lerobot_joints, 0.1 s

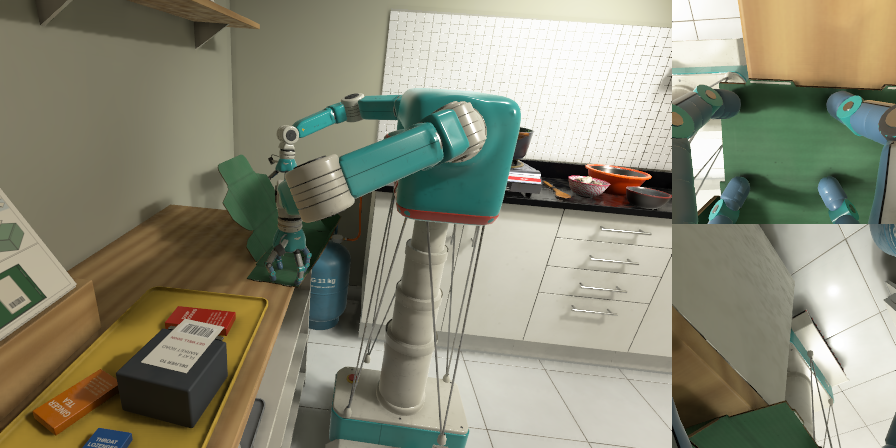R joints 70 58 -84 81 -85 66 22, 509 -323 866, -2 9 -100, -98 -21 0, 126, tips 0 -101 103, 104 0 100, 0 104 100, -104 0 100. L joints 60 52 -82 111 -113 72 117, 378 213 815, 0 0 -100, 73 68 0, 73, tips 0 43 123, 44 0 123, 0 -43 123, -43 0 123. Torso joints 485. Base. Camera 201 1055 1303, 7 -93 -37, -99 -10 7
{"right_j1.pos": 69.7, "right_j2.pos": 58.3, "right_j3.pos": -84.4, "right_j4.pos": 80.6, "right_j5.pos": -85.0, "right_j6.pos": 66.3, "right_j7.pos": 22.0, "right_grip.pos": 100, "right_thumb_x.pos": 0.0, "right_thumb_y.pos": -101.5, "right_thumb_z.pos": 103.0, "right_index_x.pos": 104.0, "right_index_y.pos": 0.0, "right_index_z.pos": 100.2, "right_middle_x.pos": 0.0, "right_middle_y.pos": 104.0, "right_middle_z.pos": 100.3, "right_ring_x.pos": -103.9, "right_ring_y.pos": 0.0, "right_ring_z.pos": 100.4, "left_j1.pos": 59.7, "left_j2.pos": 51.9, "left_j3.pos": -82.4, "left_j4.pos": 110.6, "left_j5.pos": -112.6, "left_j6.pos": 72.4, "left_j7.pos": 116.7, "left_grip.pos": 58, "left_thumb_x.pos": 0.0, "left_thumb_y.pos": 43.2, "left_thumb_z.pos": 122.6, "left_index_x.pos": 43.6, "left_index_y.pos": 0.0, "left_index_z.pos": 122.9, "left_middle_x.pos": 0.0, "left_middle_y.pos": -43.1, "left_middle_z.pos": 122.8, "left_ring_x.pos": -43.1, "left_ring_y.pos": 0.0, "left_ring_z.pos": 123.0, "t1.pos": 484.5, "forward.pos": 0.0, "left.pos": 0.0, "turn_left.pos": 0.0}

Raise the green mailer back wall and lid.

{"right_j1.pos": 69.9, "right_j2.pos": 63.7, "right_j3.pos": -87.7, "right_j4.pos": 93.8, "right_j5.pos": -90.0, "right_j6.pos": 64.3, "right_j7.pos": 38.8, "right_grip.pos": 100, "right_thumb_x.pos": 0.0, "right_thumb_y.pos": -105.0, "right_thumb_z.pos": 97.8, "right_index_x.pos": 105.1, "right_index_y.pos": 0.0, "right_index_z.pos": 98.1, "right_middle_x.pos": 0.0, "right_middle_y.pos": 105.6, "right_middle_z.pos": 98.6, "right_ring_x.pos": -105.3, "right_ring_y.pos": 0.0, "right_ring_z.pos": 98.8, "left_j1.pos": 59.2, "left_j2.pos": 51.4, "left_j3.pos": -82.8, "left_j4.pos": 110.1, "left_j5.pos": -113.3, "left_j6.pos": 72.3, "left_j7.pos": 117.6, "left_grip.pos": 60, "left_thumb_x.pos": 0.0, "left_thumb_y.pos": 43.2, "left_thumb_z.pos": 122.6, "left_index_x.pos": 41.5, "left_index_y.pos": 0.0, "left_index_z.pos": 124.0, "left_middle_x.pos": 0.0, "left_middle_y.pos": -46.1, "left_middle_z.pos": 123.7, "left_ring_x.pos": -45.0, "left_ring_y.pos": 0.0, "left_ring_z.pos": 124.3, "t1.pos": 485.1, "forward.pos": 0.0, "left.pos": 0.0, "turn_left.pos": 0.0}
